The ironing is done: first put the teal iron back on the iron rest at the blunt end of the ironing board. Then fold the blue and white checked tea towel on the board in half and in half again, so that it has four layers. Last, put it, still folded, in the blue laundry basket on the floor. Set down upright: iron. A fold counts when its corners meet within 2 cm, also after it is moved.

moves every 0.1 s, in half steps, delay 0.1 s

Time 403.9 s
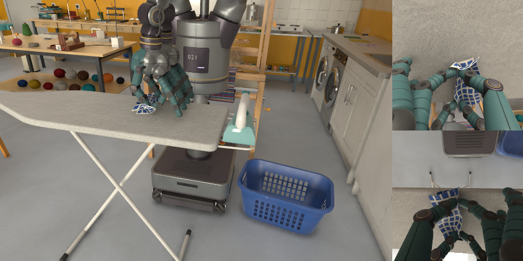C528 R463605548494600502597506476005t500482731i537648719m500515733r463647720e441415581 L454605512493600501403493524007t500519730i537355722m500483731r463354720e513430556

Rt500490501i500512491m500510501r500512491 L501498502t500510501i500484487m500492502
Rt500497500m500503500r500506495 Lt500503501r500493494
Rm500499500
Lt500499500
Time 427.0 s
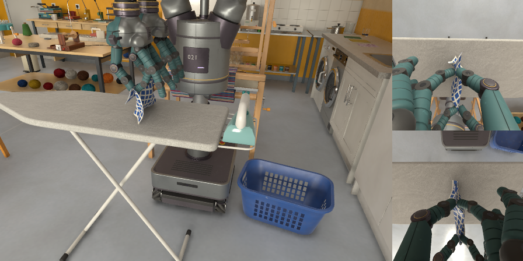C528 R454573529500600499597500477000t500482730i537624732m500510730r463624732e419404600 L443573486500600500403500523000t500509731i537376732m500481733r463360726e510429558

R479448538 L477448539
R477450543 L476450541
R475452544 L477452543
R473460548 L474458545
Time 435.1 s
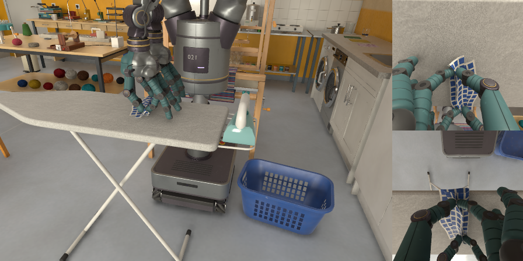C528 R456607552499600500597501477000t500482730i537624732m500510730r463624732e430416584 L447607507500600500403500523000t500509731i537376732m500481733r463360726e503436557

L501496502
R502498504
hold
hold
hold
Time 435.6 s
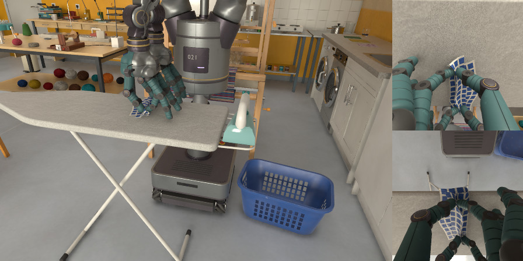C528 R456607551500600500597500477000t500482730i537624732m500510730r463624732e432416583 L447607507500600500403500523000t500509731i537376732m500481733r463360726e503437557

L503498501
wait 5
R503500501t500516493i500504499m500478490r500504499 Lt500482490i500496498m500531485r500495496
Rt500502498i500520490m500497498r500518491 Lt500501497i500481490m500512494r500487491
Rt500485501i500524487m500519503r500525486 Lt500523500i500471483m500490500r500477482
Rt500479502i500528482m500527505r500527483 Lt500529501i500474483m500482501
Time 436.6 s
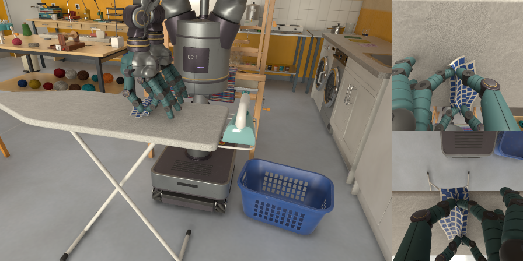C528 R456608551500600500597500476004t500479729i537641724m500512729r463640724e432417583 L448607507500600500403500523003t500514730i537358723m500483732r463351720e503437557

Rt500479503i500523483m500530506r500523484 Lt500528502i500480486m500478503
Rt500489502m500523504r500515488 Lt500515501i500487490m500488502r500489490
Rt500494501m500515502 Li500492494m500496501r500494494
Rt500496500m500504500 Lt500501500r500494494
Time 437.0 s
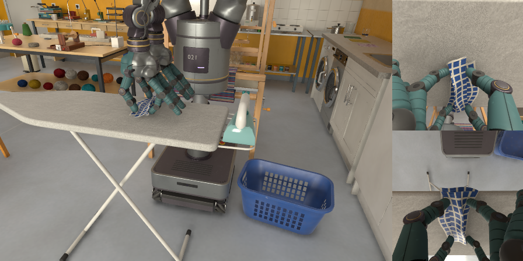C528 R457608551500600500597500477050t500462732i537662708m500541735r463662709e432417583 L448607507500600500403500523048t500539732i537338709m500463734r463341712e503437557

Rt500499500 Lr500494494
R501498502t500506499i500497502m500490498r500501499 L501498502r500493494
Rt500513497i500491508m500479495r500497503
Rt500520494i500490508m500469490r500492506 Lr500494494
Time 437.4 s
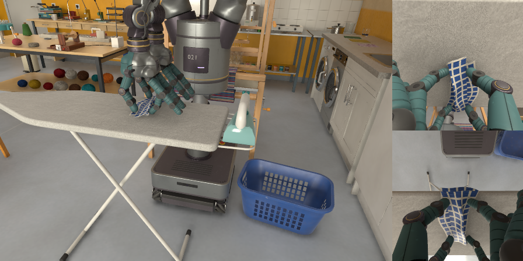C528 R456608551499600500597501477047t500463731i537661709m500538734r463661710e432417583 L447608507500600500403500523049t500540732i537336707m500463735r463340711e503437557

Rt500517495i500490508m500477493r500489509 L503498501r500497497
R504498503t500490503i500508493m500513505r500507493
Rt500483505m500522508 L504500503r500495495
R502500504m500521506r500506494
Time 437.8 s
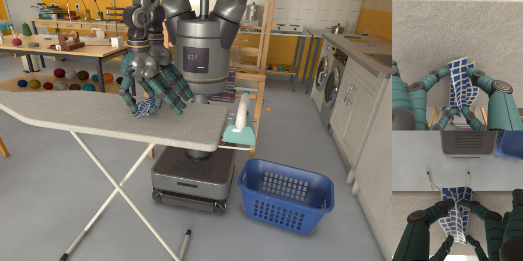C528 R457608552500600500597500477033t500468730i537661710m500529733r463657713e432417582 L447608507500600500403500523049t500540732i537336707m500463735r463339710e503437557

R501500502m500511502r500504497
Rt500494501m500507501r500508493
Rt500494501 L501500502r500496496
R501498502t500494501
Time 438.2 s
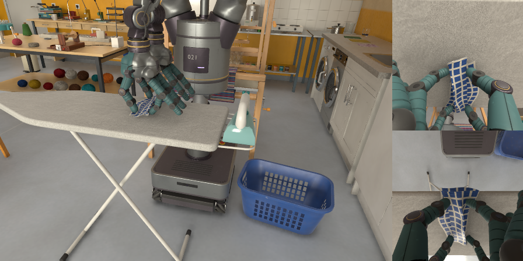C528 R456608552499600500597501477046t500463731i537664707m500537734r463659711e432417582 L447608507500600500403500523049t500540732i537336707m500463735r463340710e503437557

Rm500504501r500505495 Lr500494495
Rt500496501 L503498501
Rm500502501 Lr500496496
Rm500501501r500506495
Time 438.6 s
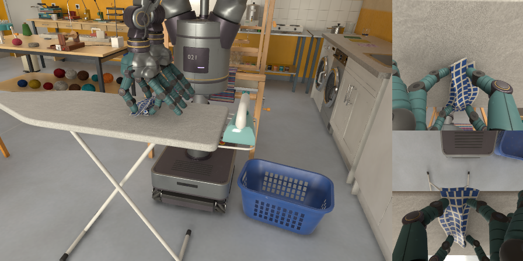C528 R456608552499600500597501477051t500459732i537664707m500539735r463660710e432417583 L447608507500600500403500523048t500540732i537336707m500463735r463335706e503437557

hold
Rr500504496
Rt500499501m500500501
Rr500499501
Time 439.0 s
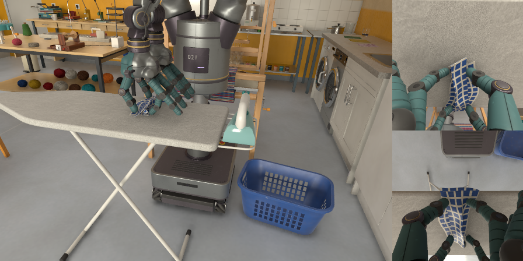C528 R456608552499600500597500477051t500459732i537664707m500539735r463665706e432417583 L447608507500600500403500523048t500540732i537336707m500463735r463335706e503437557

Rt500499500
R501498502t500497500m500503500 L504494503t500503500m500497500
R501484502t500493500m500507500 L504480503t500507500m500495500
R501468502t500492500m500508500 L501464502t500508500m500495500
R503452501t500495499m500504499 L501450502t500504500
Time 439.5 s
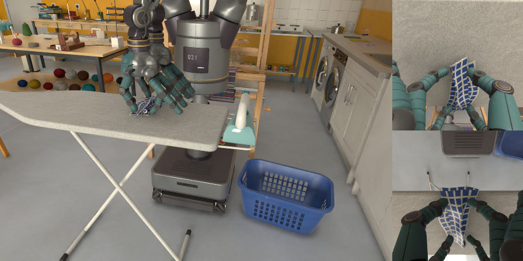C528 R456606551499600500597501477059t500455732i537664707m500542735r463664707e431416583 L448606507500600500403500523056t500544732i537336707m500459735r463335706e503436557

R504448503t500500499m500500499 L502446504t500501500
R501448502t500502500m500498500 L501444502t500499500
R502450504t500502500 L500446500
R501456502502500499500m500499500 L501452502
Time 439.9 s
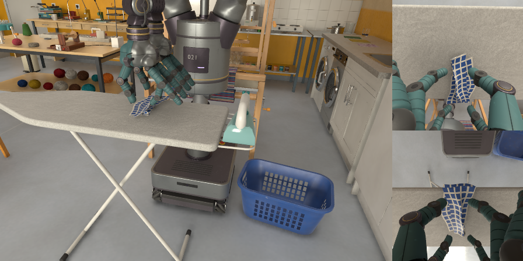C528 R456595552499600499597501477061t500454732i537664707m500543735r463664707e426408592 L447595507500600500403500523060t500546732i537336707m500457735r463335706e506428561

R503462501 L503462501500502500500
R503478501 L504476503
L503490501
hold
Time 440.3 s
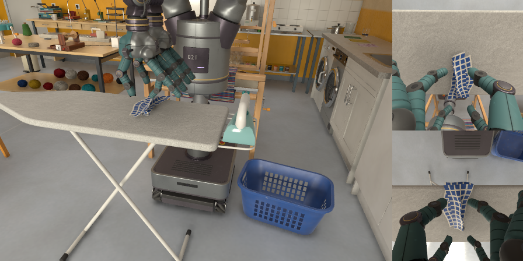C528 R456590552500600500597500477061t500454732i537664707m500543735r463664707e424406595 L447590508500600500403500524060t500546732i537336707m500457735r463335706e507425563

hold
hold
R504504500499500494500 L506504499499500494500
R504512495495500487500 L512512496495500487500
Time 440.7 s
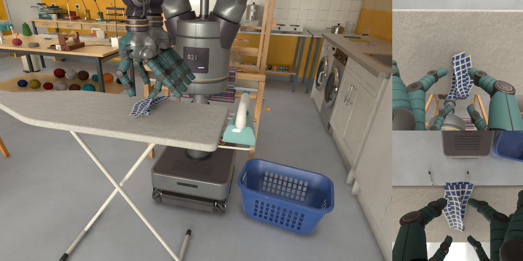C528 R457591551501600500597499477061t500454732i537664707m500543735r463664707e423407595 L448590507501600500403501524060t500546732i537336707m500457735r463335706e506425562

R503522489494500480500 L516522492494500480500
R504526487494500476500 L517526489494500476500
R505530488494500476500 L519532488494500476500
R504532491493500479500 L513532491494500480500e449550506
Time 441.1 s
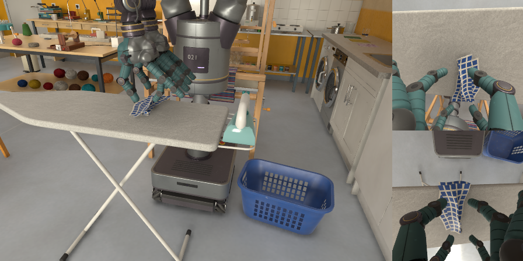C528 R458595549513599498596487477061t500454732i537664707m500543735r463664707e414411595 L451595505514599498404514524060t500546732i537336707m500457735r463335706e498430564

R506532495494500485500 L513532495494500488500e464542500
R507530496 L510530497495500494500
R507528501498502496500 L507528501
R504524503 L504524500
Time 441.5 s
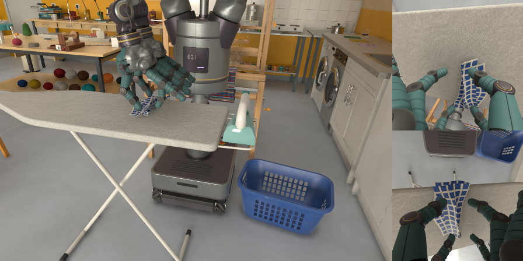C528 R459602548522598496595478478061t500454732i537664707m500543735r463664707e404420594 L453602504522597495405523523060t500546732i537336707m500457735r463335706e491438565

R501514502 L503512501
L501502502500500500500
hold
hold
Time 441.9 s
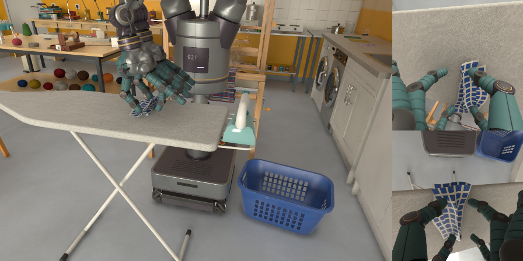C528 R459605548522597495595477477060t500454732i537664707m500543735r463664707e404422592 L453605504522597495405523523059t500545732i537336707m500457735r463335706e489440565

R502498504
hold
hold
hold
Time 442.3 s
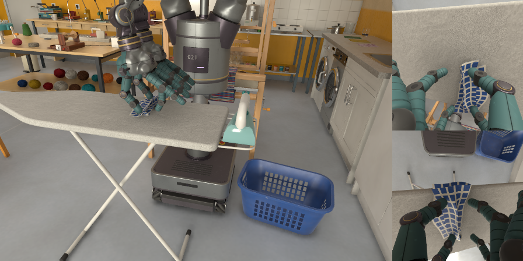C528 R459605548522597495595477477060t500454732i537664707m500543735r463664707e405422592 L453605504522597495405523523059t500545732i537336707m500457735r463335706e489440565

L504498503
R503498501
L504500503
R503500501t500501501
L503498501
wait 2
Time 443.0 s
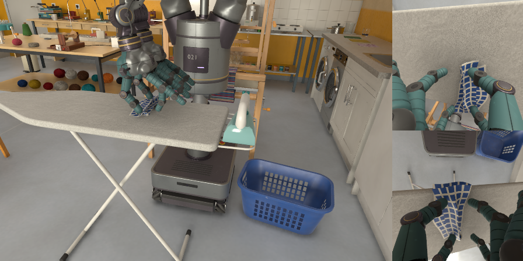C528 R459605548522597495595478477059t500455732i537664707m500543735r463664707e405422592 L453605504522597495405522523059t500545732i537336707m500457735r463335706e489440565

R505500502t500499500
R506500503 L498498505
R505498506 L494498510
R506498508 L489500513
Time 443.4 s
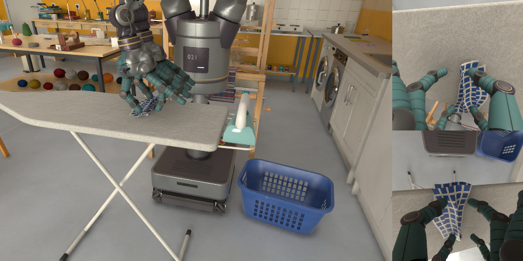C528 R459605548521598495595478477059t500455732i537664707m500543735r463664707e406422592 L452605504522597495405522523059t500544732i537336707m500457735r463335706e489440565

R506498511 L489500513t500502501
R505498511 L489500513
R507500510t500499500 L489500514
R506498508 L488500515t500504501
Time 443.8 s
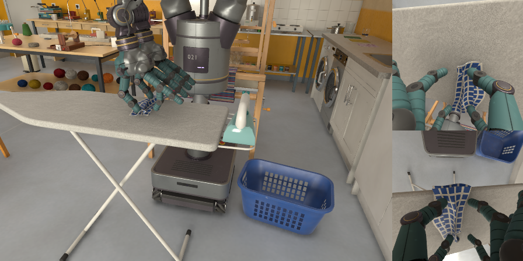C528 R459605549522597495595478477060t500455732i537664707m500543735r463664707e407421592 L450605506522597495405523523057t500543731i537336707m500457735r463335706e487441566

R506498508 L488500515t500505501
L492500511
Lt500506501
hold
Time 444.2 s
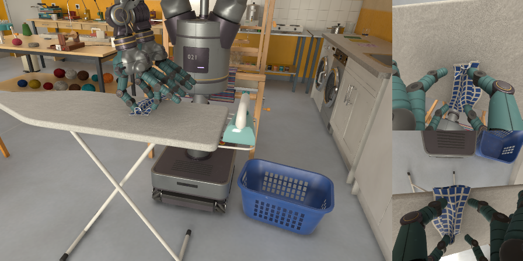C528 R460605550522597495595478477060t500454732i537664707m500543735r463664707e407421591 L448605508522597495405523523057t500543731i537336707m500457735r463335706e486441567

Lt500507502
hold
R502492504 L501494502t500508502
R499476503 L501480502
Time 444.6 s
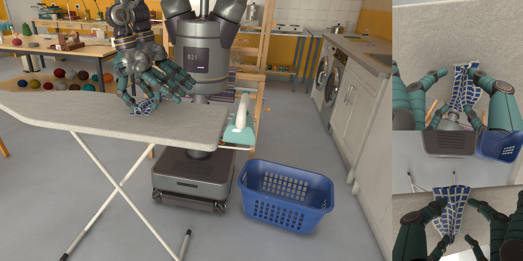C528 R460605550522597495595478477060t500454732i537664707m500543735r463664707e407421591 L448605508522597495405522523058t500544732i537336707m500457735r463335706e486440567

R496460505500498500500 L502464504500504500500t500507501
R491452505499496503500 L503450505501506502500t500502500
R480450510501494506500 L505448509503510505500t500497499
R461450516501488511500 L507452514505518511500t500495499
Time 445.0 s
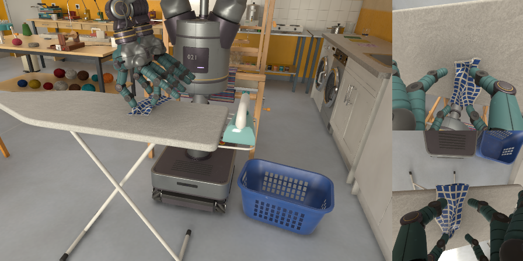C528 R458598551521598495595478479060t500454732i537664707m500543735r463664707e405417597 L448599509521598494406521526064t500550733i537336707m500457735r463335706e488436569

R441448521503484514500 L509460518507524514500
R423446529503478519500 L508462520509528518500
R413444531502476521500 L507464523509530518500
R407446534501474520500 L509464522509532518500
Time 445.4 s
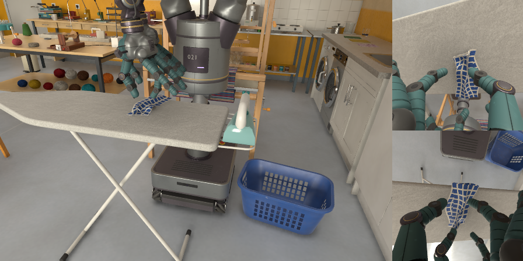C528 R445588555511599497599489491060t500454732i537664707m500543735r463664707e403409607 L449591512510599496410511543060t500546732i537336707m500457735r463335706e498426568

R406454535498472514500 L508468525509532513500
R405466538493468508500 L508474525509534509500
R409478538489468501500 L506482529506534503500e544496480
R419484535489470497500 L505486527504532503500e530500484
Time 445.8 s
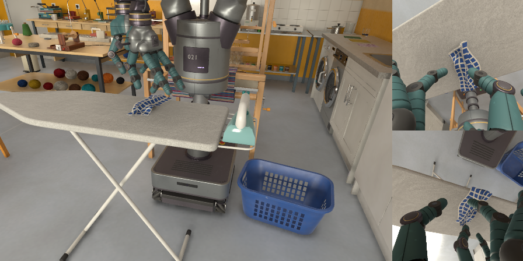C528 R424580563505600494599496515060t500454732i537664707m500543735r463664707e397400626 L450586518501600499425501566060t500546732i537336707m500457735r463335706e513418564

R429488532488472495500e457500569 L507486526503530501500
R438488528488476495500e461504563 L507488521503528501500
R445490524490478494500e460508561 L508488520502524499500
R447490523491480496500 L507490519502522499500
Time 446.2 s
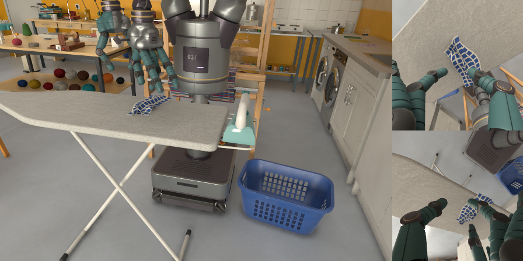C528 R412578568510599489595494532060t500454732i537664707m500543735r463664707e390400637 L450584522500600499438501579060t500546732i537336707m500457735r463335706e516417564

R447492523490480494500 L503490519502522499500
R448490525490480494500e465514554 L504490521502524499500
R449490524490480494500e468516550 L507490521502522499500
R451492523490478494500 L507488519501522502500
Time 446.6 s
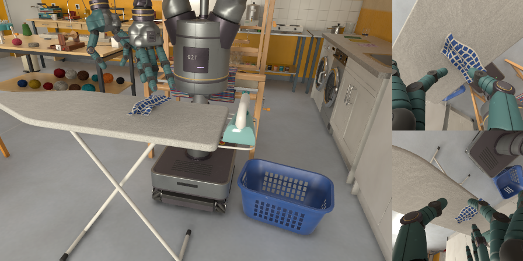C528 R402577572517597485588492546060t500454732i537664707m500543735r463664707e383402650 L451582525501600500452501588060t500546732i537336707m500457735r463335706e518415564

R449492524490478494500 L506490517501520502500
R449492524490478494500 L505492518502520499500
R445492524490478494500 L503492514502518499500
R443492525487478493500 L504492512500514500500
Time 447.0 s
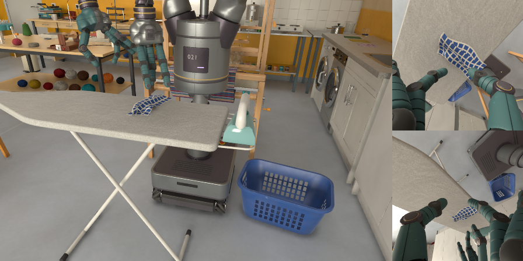C528 R390575577524595482578492562060t500454732i537664707m500543735r463664707e375407665 L451581529500600500468500595060t500546732i537336707m500457735r463335706e521414564

R443492525487478493500 L505492509500510500500
R455494521490482494500e461546556 L504494507
R470496516494488496500e466544542
R488498506497494499500
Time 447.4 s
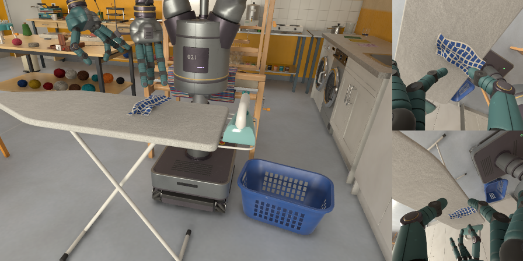C528 R380574581531593479568493573060t500454732i537664707m500543735r463664707e368414677 L451580530501600499472501596060t500546732i537336707m500457735r463335706e522413565

R499496503
hold
hold
L504496503
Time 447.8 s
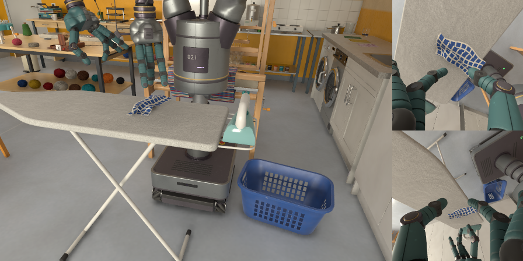C528 R380574581531593479568494573060t500454732i537664707m500543735r463664707e368415678 L451580530501600500472500596060t500546732i537336707m500457735r463335706e521413565

Lt500506502i500504503m500494502r500504504
Lt500522505i500515512m500473505r500517513
Lt500551505i500530520m500452504r500533522
Lt500563499i500538522m500447499r500539522
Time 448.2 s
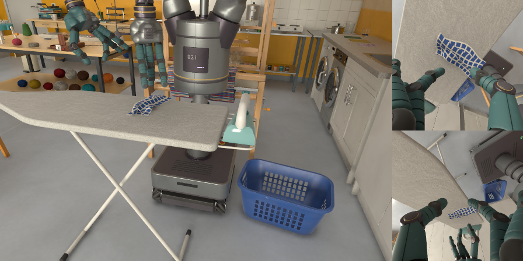C528 R380574581531593479568494573060t500454732i537664707m500543735r463664707e368415678 L451580530501600500472500596108t500568738i537351719m500431740r463353719e521413565

Lt500551495i500532516m500453495r500529515
Lt500527495m500471495r500517508
Lt500512497r500507503
Lt500508497
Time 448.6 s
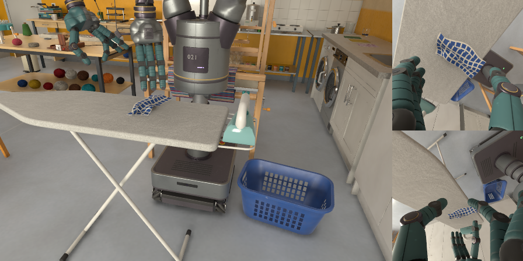C528 R380574581531593479568494573060t500454732i537664707m500543735r463664707e368415678 L451580530501600500472500596202t500616734i537382734m500384735r463382734e522413565

L503496501500502500500t500502498i500502500m500500499r500502500
L504498503500534500500t500494499i500507500m500506500r500507500
L504498503500576500500t500489500i500512500m500512500r500512500
L504498503503608501500t500489500i500512500m500511500r500511500e540532459
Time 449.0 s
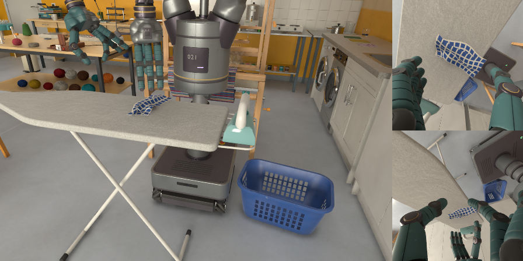C528 R380574581531593479568493573060t500454732i537664707m500543735r463664707e368415678 L452581530501600499496501600193t500612733i537391735m500391735r463391735e524414563

R503496501 L503496501503614501500t500491499i500511499m500510499r500511499
L503498501502614499500t500494499i500511499m500510499r500511499
L501498502500614500500t500495500i500512500m500511500r500511500e534538462
L501498502500614500500t500494500i500513500m500512500r500512500
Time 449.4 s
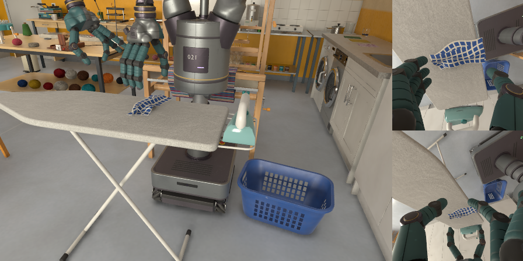C528 R380574581531593479568494573060t500454732i537664707m500543735r463664707e368415678 L452580530501600500563500578172t500603732i537404734m500403734r463404734e530418557

L503498501502612499500t500492499i500513500m500512500r500513500
L502498504502610499500t500491499i500513500m500512500r500512500
L501498502503610501500t500491499i500513500m500512500r500513500
L504498503501608502500t500491500i500513500m500512500r500513500e527540470
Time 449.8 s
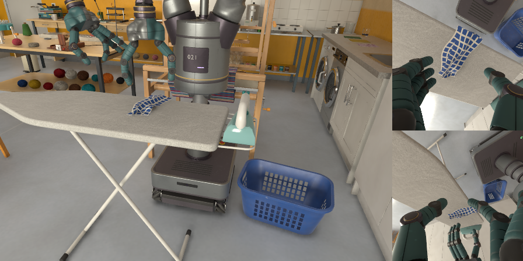C528 R380574581531593479568494573060t500454732i537664707m500543735r463664707e368415678 L451580530501600500600499499145t500593732i537422734m500420734r463421734e539426550

L503498501500608500500t500490500i500513500m500512500r500512500
L503496501500584500500t500489500i500513500m500512500r500512500
L501498502500542500500t500488500i500513500m500512500r500512500
L503498501t500488500i500512500m500512500r500512500
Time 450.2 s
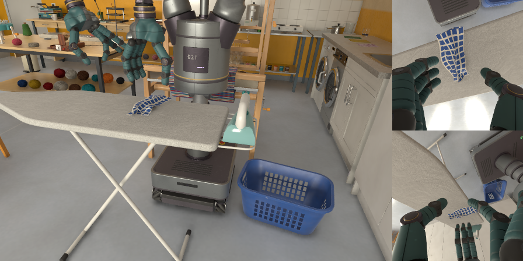C528 R380574581531593479568494573060t500454732i537664707m500543735r463664707e368415678 L451580530501600500583499444118t500581732i537439734m500435734r463436734e543431546

Lt500488500i500512500m500512500r500512500
L504496503500498500500t500489500i500512500m500512500r500512500
Lt500488500i500511500m500512500r500512500
Lt500488500i500504500m500512500r500510500
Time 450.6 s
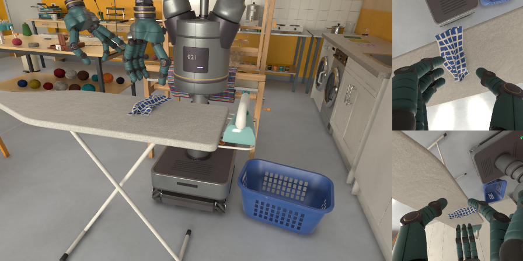C528 R380574581531593479568493573060t500454732i537664707m500543735r463664707e368415678 L452580530501600500583499444093t500569732i537451734m500448735r463449734e543431546

Lt500488500i500504500m500505500r500505500
Lt500488500m500504500r500503500
L503496505498504501500t500488500
L504496512497510499500t500488500
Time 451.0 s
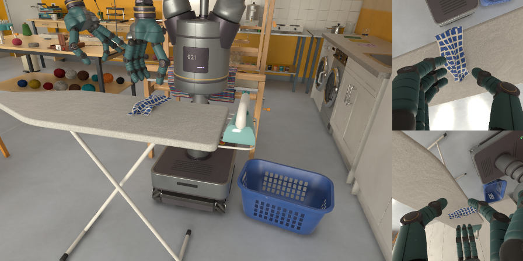C528 R380574581531593479568493573060t500454732i537664707m500543735r463664707e368415678 L451581530501600500583499444071t500556732i537456734m500456735r463456734e543431546

L506498520494518497500t500496500i500503500m500504500r500503500
L507500528490524494500i500501500m500501500r500501500
L508500532489530492500t500498500
L508500537489534492500t500489498i500504499m500504499r500504499e472492510
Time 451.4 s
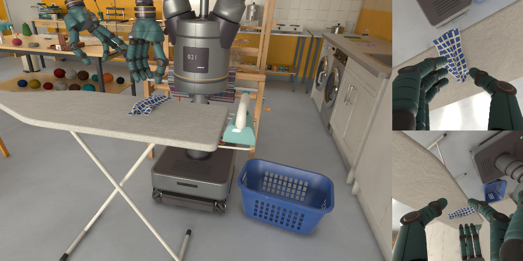C528 R380574581531593479568493573060t500454732i537664707m500543735r463664707e368415678 L452581534503600495575494434062t500549732i537458734m500459734r463458734e541429547

L509498538489536492500t500499500i500499500m500499500r500499500e474492511
L510500537489536492500t500499500e472490512
L510500537487536493500t500502501e470488516
L510498537486534491500
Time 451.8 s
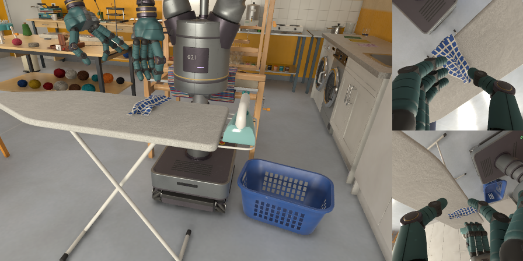C528 R380574581531593479568493573060t500454732i537664707m500543735r463664707e368415678 L454582541506599484553484417059t500545732i537458734m500458734r463458734e535425551

L509500538488534490500
L510500537488534490500
L512504537487534493500
L512508537484534495500
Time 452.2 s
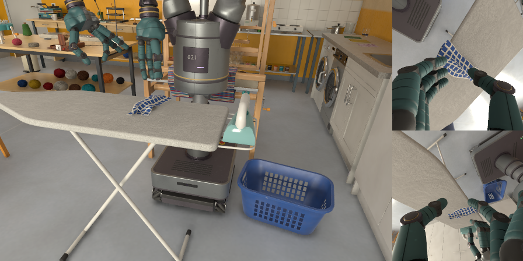C528 R380574581531593479568493573060t500454732i537664707m500543735r463664707e368415678 L455582547507597475533474409059t500545732i537458734m500458734r463458734e530422554

L512510537479532495500
L512514537476528497500
L510516537474528498500e442508514
L514518536475528499500e438518514
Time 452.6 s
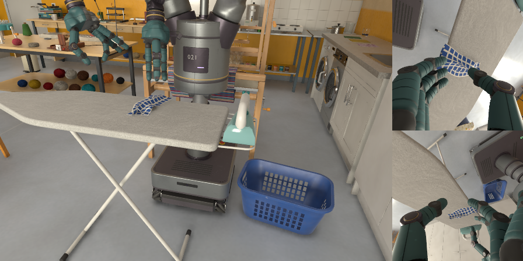C528 R380574581531593479568493573060t500454732i537664707m500543735r463664707e368415678 L457585553502591459512460409059t500545732i537458734m500458734r463458734e522420559

L513516534475528499500e433524514
L513518534475526499500e425532516
L510518533472526499500e420544514
L512522532472526499500e412556516
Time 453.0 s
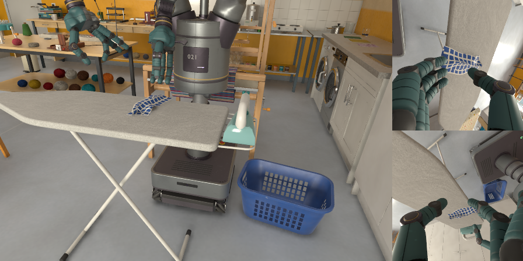C528 R380574581531593479568494573060t500454732i537664707m500543735r463664707e368415678 L458589560492581442493442419059t500545732i537458734m500458734r463458734e505426563

L512530528475522499500
L509542518476516501500
L505552511479510502500
L503550505483506502500
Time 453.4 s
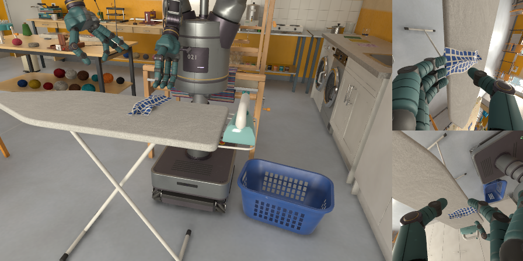C528 R380574581531593479568494573060t500454732i537664707m500543735r463664707e368415678 L459596564483572432485430430059t500545732i537457734m500458734r463458734e492437565

L502534504489502501500
L503514501
hold
hold
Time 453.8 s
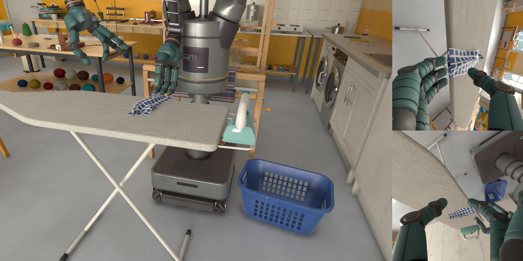C528 R380574581531593479568494573060t500454732i537664707m500543735r463664707e368415677 L459602564482566428485425435059t500545732i537457734m500458734r463458734e480450568

hold
L503498501
hold
L503498501
L503498501
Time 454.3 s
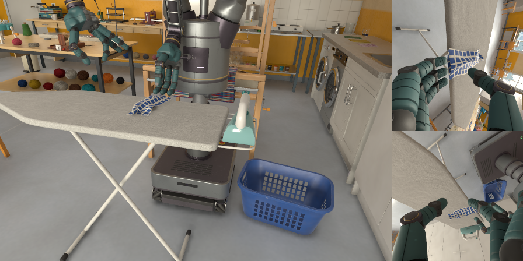C528 R380574581531593479568493573060t500454732i537664707m500543735r463664707e368415678 L459602564482567428484426435059t500545732i537457734m500458734r463458734e481450567

hold
L503498501
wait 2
L502514495
L499530489
L499538480
